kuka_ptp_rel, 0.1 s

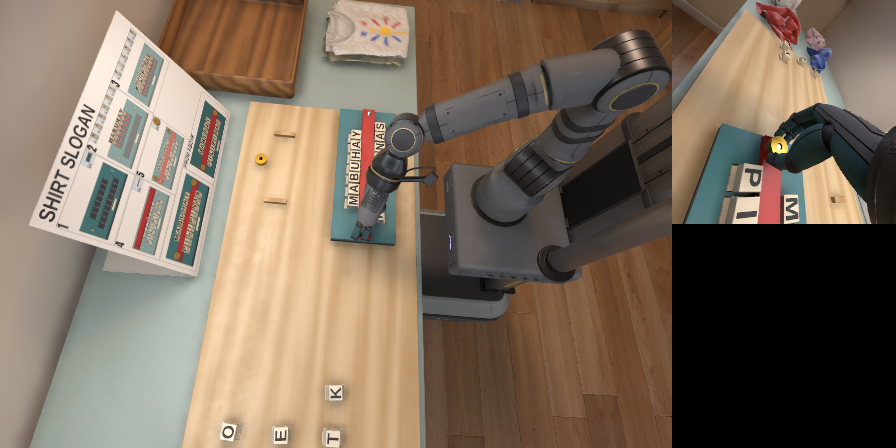R joints -41 0 -32 121 44 45 -82, 409 150 60, -1 0 -100, 46 89 -1, 21, tips 12 23 104, 20 56 105, 5 56 105. Torso joints 358. Base. Camera 498 425 739, -4 -38 -93, -100 -7 7

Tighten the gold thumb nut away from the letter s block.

PTP_REL {A1 1.96, A2 -2.02, A3 4.53, A4 2.16, A5 -9.17, A6 -5.32, A7 16.14}
GRIP(5.9)
